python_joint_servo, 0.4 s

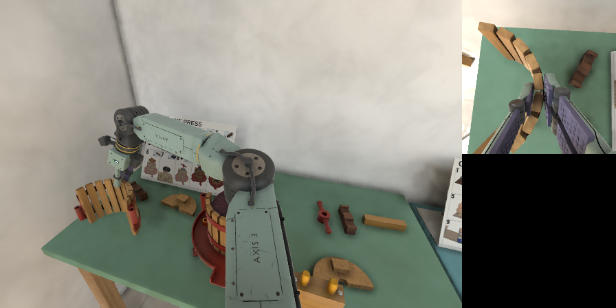R joints -10 104 -90 66 -70 70 -17, 677 543 180, -2 44 -90, 100 4 0, 14. Torso joints 611. Base. Camera 242 27 615, 82 26 -51, 30 -95 0
arm.servo_j([-0.171, 1.806, -1.579, 1.160, -1.227, 1.220, -0.289])
arm.gripper.move(0.014)
torso.move(0.611)
base.move(0.000, 0.000, 0.000)

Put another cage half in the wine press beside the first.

arm.servo_j([-0.169, 1.812, -1.572, 1.154, -1.219, 1.229, -0.293])
arm.gripper.move(0.000)
